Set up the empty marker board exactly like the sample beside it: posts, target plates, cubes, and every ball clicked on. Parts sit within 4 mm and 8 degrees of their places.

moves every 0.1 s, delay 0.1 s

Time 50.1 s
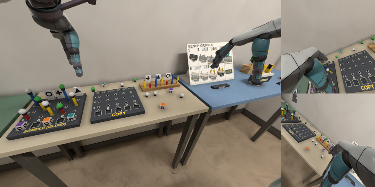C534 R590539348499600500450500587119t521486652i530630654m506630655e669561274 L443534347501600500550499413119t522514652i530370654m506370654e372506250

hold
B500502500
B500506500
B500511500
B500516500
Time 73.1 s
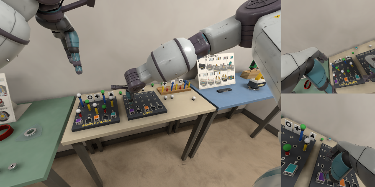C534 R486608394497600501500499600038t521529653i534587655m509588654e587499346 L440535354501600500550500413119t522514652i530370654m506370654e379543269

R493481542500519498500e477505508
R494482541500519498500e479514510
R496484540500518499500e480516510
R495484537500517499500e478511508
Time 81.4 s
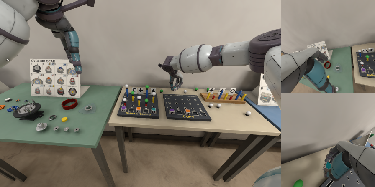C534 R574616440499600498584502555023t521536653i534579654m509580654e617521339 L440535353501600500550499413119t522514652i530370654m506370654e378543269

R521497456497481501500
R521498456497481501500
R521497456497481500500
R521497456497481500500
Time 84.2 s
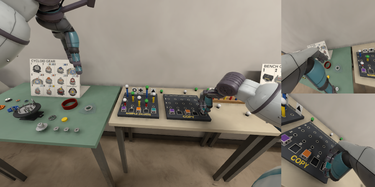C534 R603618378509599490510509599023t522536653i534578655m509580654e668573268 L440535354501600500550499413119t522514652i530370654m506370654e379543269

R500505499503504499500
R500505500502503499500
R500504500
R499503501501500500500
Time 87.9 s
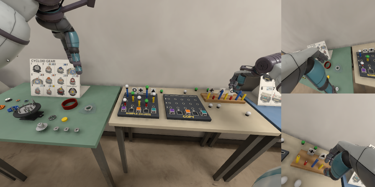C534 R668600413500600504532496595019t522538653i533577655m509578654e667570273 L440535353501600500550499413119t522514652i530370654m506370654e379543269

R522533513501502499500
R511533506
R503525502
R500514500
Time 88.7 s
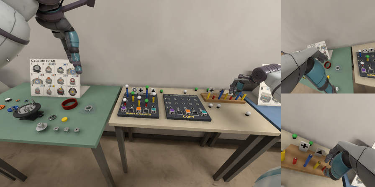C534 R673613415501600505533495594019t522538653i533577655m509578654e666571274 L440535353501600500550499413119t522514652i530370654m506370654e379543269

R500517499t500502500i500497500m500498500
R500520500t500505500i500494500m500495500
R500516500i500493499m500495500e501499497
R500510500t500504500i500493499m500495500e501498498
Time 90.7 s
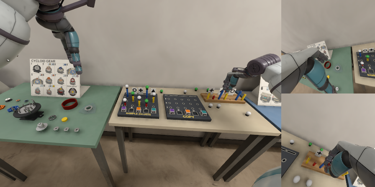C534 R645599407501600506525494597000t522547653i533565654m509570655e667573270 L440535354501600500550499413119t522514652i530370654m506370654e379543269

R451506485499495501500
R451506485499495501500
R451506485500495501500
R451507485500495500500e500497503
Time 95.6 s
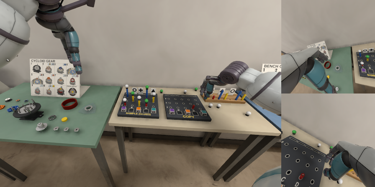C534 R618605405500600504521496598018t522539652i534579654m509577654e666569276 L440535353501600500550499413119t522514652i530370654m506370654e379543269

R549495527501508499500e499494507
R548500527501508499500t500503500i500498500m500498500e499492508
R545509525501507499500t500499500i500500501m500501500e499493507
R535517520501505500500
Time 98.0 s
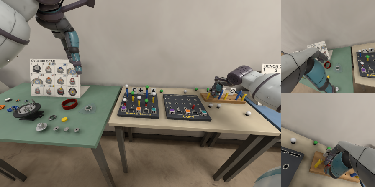C534 R639611417501600505531495595002t522546652i533568654m509569654e666567279 L440535353501600500550499413119t522514652i530370654m506370654e379543269

R469469491500489499500i499495499m500495498
R456479488500485500500i499495499
R449490486499482500500
R447498485499481500500m499495498e500497502
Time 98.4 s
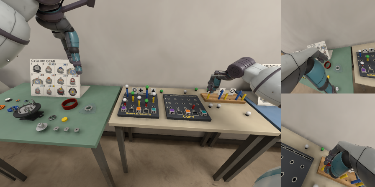C534 R620603412501600505508495600002t522546652i533567655m509568654e666567279 L440535354501600500550499413119t522514652i530370654m506370654e379543269

R447503485499481501500e500497502
R447505484499481501500e499495505
R446506485500481501500e499494506
R446507485500481501500e498493509
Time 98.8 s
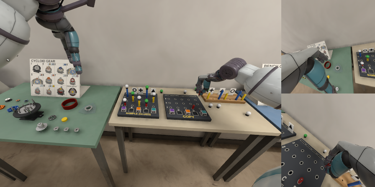C534 R597605405499600505480495598001t522546652i533567654m509568654e666564281 L440535353501600500550499413119t522514652i530370654m506370654e379543269

R447507485499481501500e497490512
R447507485499481501500
R446507485499481501500
R447508484499482501500
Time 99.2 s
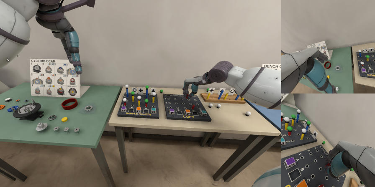C534 R574607399498600504454496589001t522546652i533567654m509568654e664559287 L440535354501600500550499413119t522514652i530370654m506370654e379543269

R448510485499482502500
R453512487500483502500
R466514491500488501500
R481516494500493501500
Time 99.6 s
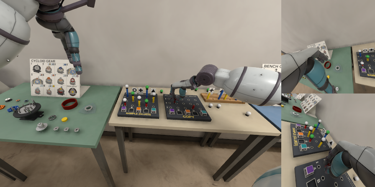C534 R556613394497600504436495577001t522546652i533567654m509568654e660552296 L440535354501600500550499413119t522514652i530370654m506370654e379543269

R492511497
hold
hold
hold
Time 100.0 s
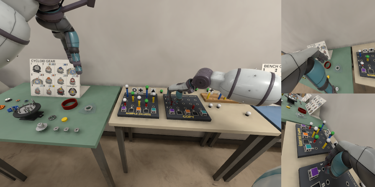C534 R555614394496600504435495576001t522546652i533567654m509568654e660551297 L440535354501600500550499413119t522514652i530370654m506370654e379543269

R499501500
R499503500499500500500
R500505501
R500506501
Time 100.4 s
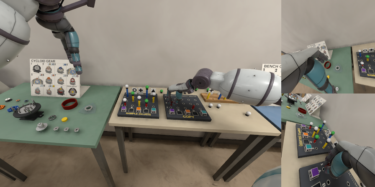C534 R555616394496600503435495576001t522546652i533567654m509568654e660551298 L440535354501600500550499413119t522514652i530370654m506370654e379543269

R499506500t499508498
R499505500
R500505500
R500506500
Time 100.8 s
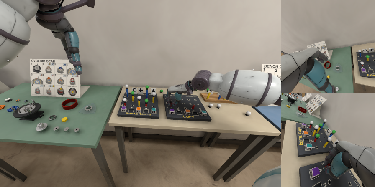C534 R555618394496600503435495576001t522546653i533567654m509568654e659550298 L440535354501600500550499413119t522514652i530370654m506370654e379543269

R500506500
R501506501499500501500
R501505501
R500503500
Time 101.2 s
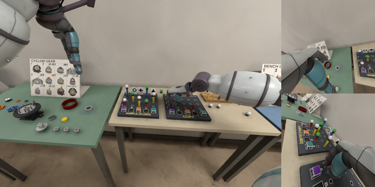C534 R555621394495600502435496576001t522546653i533567654m509568654e659550299 L440535354501600500550499413119t522514652i530370654m506370654e379543269

hold
hold
R500501500t499506498m500496498
Rt500502499i500499499m500498499
Rt500499500i500501500m500501500
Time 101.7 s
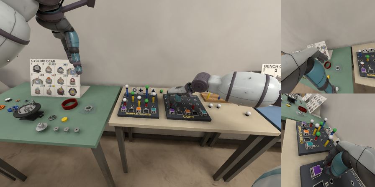C534 R555621394495600502435495576001t522546653i533567654m509568654e659550299 L440535354501600500550499413119t522514652i530370654m506370654e379543269

R500501500
Rt500499500i500501500m500501500
Rt500499500i500501500m500501500
Rt500497500i500503500m500503500
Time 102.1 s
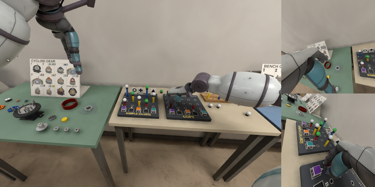C534 R555621394495600502435495576005t522544653i534569654m509570654e659550299 L440535354501600500550499413119t522514652i530370654m506370654e379543269

Rt500494500i500509500m500509500
R500499500t500492500i500513500m500513500
R500495500i500509500m500508500
R500486500t500497500i500503500m500502500
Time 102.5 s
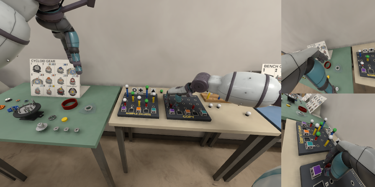C534 R555620394495600502435496576024t521536653i534581654m509581654e659550298 L440535354501600500550499413119t522514652i530370654m506370654e379543269

R502476501
R512467504500502499500
R524465507499504499500t500501500i500499500e505506490
R537472512499507499500i500501500e507511485
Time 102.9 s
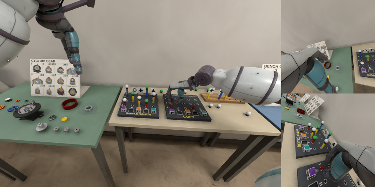C534 R560607396496600502438496578024t522536653i534580654m509580654e661553295 L440535353501600500550499413119t522514652i530370654m506370654e379543269

R547483514499508499500t500504500i500499500m500499500e507514483
R551489516499509499500t500502500i500498500m500498500
R552494516499509499500i500499500m500499500
R551495516499509499500t500504499i500497499m500497499
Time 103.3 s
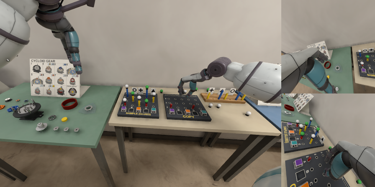C534 R581602402496600501448497585020t522539653i534579654m509579654e664559288 L440535353501600500550499413119t522514652i530370654m506370654e379543269

R552496516499509498500t500499500i500501500m500501500
R552496516499509498500t500502500i500499500m500499500
R552497516499509499500t500505499i499498500m500498500e502503494
R551497517499509499500t501508498i499496499m500496499
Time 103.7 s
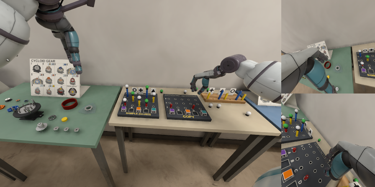C534 R604600408497600500460499592015t522541652i533577654m509577654e665563284 L440535353501600500550499413119t522514652i530370654m506370654e379543269

R551497516499510498500t500497501i500501501m501500501
R552497516500510498500t499494502i501502501
R552497516500509498500m500502501
R552497517499509499500e499494505
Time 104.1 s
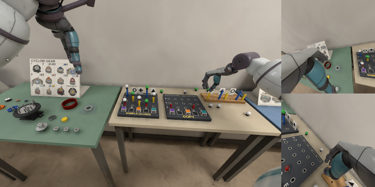C534 R629599416498600498475501597018t521539653i534578655m509577655e665564284 L440535353501600500550499413119t522514652i530370654m506370654e379543269

R551496517499509499500e499491506
R551497516499509498500e498493507
R551497516500509498500e498491509
R552497517500509498500
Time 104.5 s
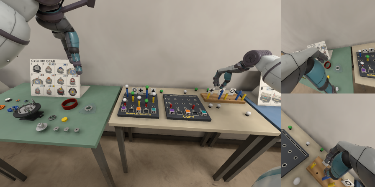C534 R649598422498600497486503599018t521539653i534578655m509577655e664560287 L440535354501600500550499413119t522514652i530370654m506370654e379543269

R552498516499509499500
R551499517499509499500
R551503517499510498500
R548509516500509498500
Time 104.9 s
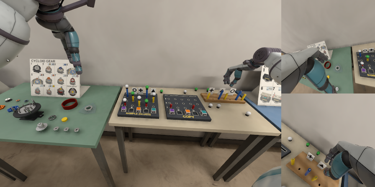C534 R672598429498600495500505600018t521539653i534578655m509577655e661554294 L440535354501600500550500413119t522514652i530370654m506370654e379543269

R542516514500507499500
R527521509500505499500
R511521504
R503514501
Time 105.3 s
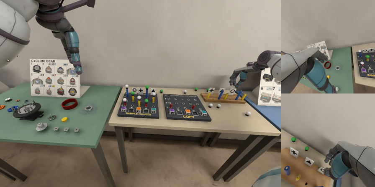C534 R684606432498600494507506600019t521539653i534578655m509577655e659549299 L440535353501600500550499413119t522514652i530370654m506370654e379543269

hold
hold
hold
R500510501
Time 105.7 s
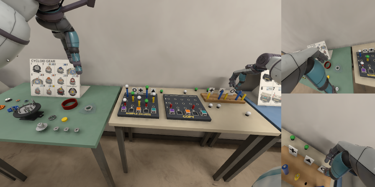C534 R684607432499600495507505600019t521539653i534578655m509577655e659549299 L440535354501600500550499413119t522514652i530370654m506370654e379543269

R500519501
R501524500
R500524500t500503500i500498500m500498500
R500523500t500506500i500494500m500495500
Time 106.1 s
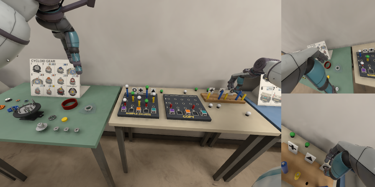C534 R684617432499600494508506600016t521540654i534577655m509576655e658549300 L440535354501600500550499413119t522514652i530370654m506370654e379543269

R500518500t500506500m500495500
R500510500t500506500i500494500m500495500
Rt500505500i500494500m500495500
R500500500t500505500i500494500m500495500
